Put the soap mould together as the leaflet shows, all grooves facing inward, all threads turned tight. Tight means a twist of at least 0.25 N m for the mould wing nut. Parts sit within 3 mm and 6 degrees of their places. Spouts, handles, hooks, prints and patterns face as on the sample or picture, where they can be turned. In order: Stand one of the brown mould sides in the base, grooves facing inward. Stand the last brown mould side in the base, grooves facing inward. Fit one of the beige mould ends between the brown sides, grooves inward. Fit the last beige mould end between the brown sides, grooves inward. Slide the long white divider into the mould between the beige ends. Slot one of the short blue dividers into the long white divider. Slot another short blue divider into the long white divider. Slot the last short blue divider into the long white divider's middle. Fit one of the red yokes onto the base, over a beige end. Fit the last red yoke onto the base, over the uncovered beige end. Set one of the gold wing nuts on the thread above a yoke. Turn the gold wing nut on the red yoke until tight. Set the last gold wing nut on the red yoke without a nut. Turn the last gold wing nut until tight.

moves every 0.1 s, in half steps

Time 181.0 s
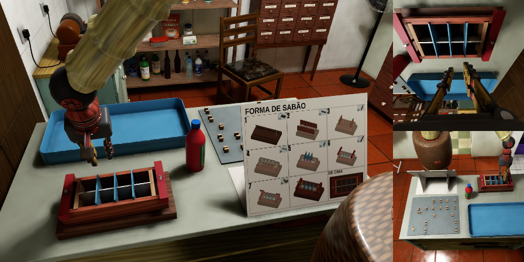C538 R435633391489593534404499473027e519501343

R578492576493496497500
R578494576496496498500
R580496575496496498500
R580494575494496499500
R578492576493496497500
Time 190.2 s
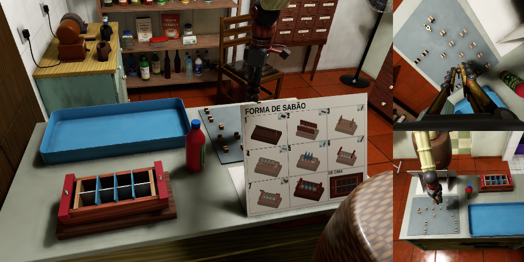C538 R543628465500600502462502407014e575489394

R433452426498468501500
R433450426498468501500
R433452426498468501500
R432456425498466501500
R432460425497466499500
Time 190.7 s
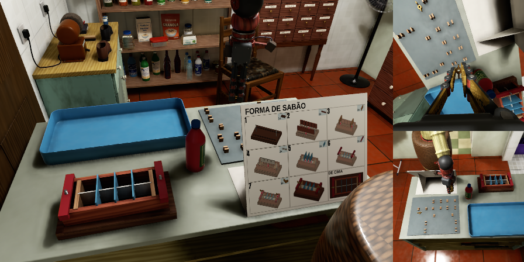C538 R525617445499600502491502400014e569479379

R431464423497468499500
R431470423498468501500
R428476422499468503500
R430484421498468501500
R427490421498468501500
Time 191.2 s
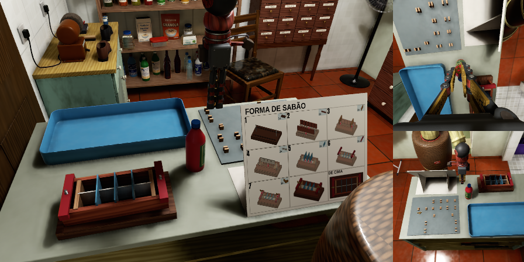C538 R506611424499600502520502402014e562473366

R427496421498466501500
R427504421498466501500
R430510421498468501500
R430514421498468501500
R431518423499468503500
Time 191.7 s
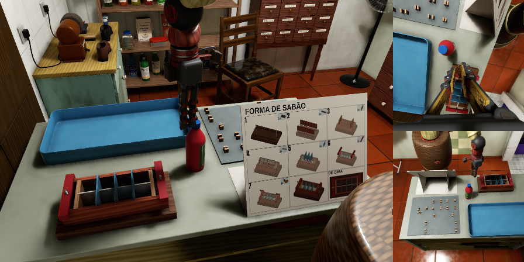C538 R487614403499600501549501413014e552474357

R432528425499470503500
R436538427498474501500
R442554437500482500500
R455570450501490502500
R476582473499494503500
